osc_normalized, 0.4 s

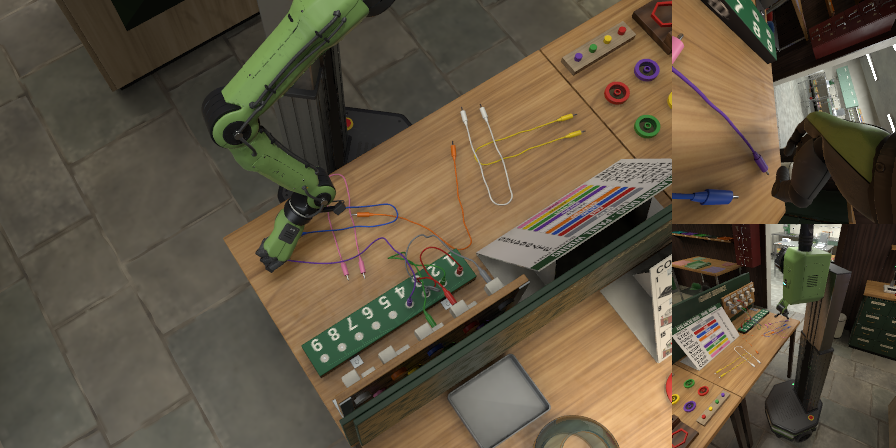R -110 -482 862, -56 3 -83, -9 -100 3, 9, tips 17 30 107, 18 64 107, 6 44 74, -10 40 65. Base. Camera 236 -1007 2512, -12 35 -93, 98 18 -6

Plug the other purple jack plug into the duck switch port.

[-0.011, -0.002, -0.228, 0.050, 0.052, -0.062, 0.82, 0.000, 0.000, 0.000, 0.000, 0.000, 0.000, 0.000, 0.000, 0.000, 0.000, 0.000, 0.000, 0.000, 0.000, 0.000]
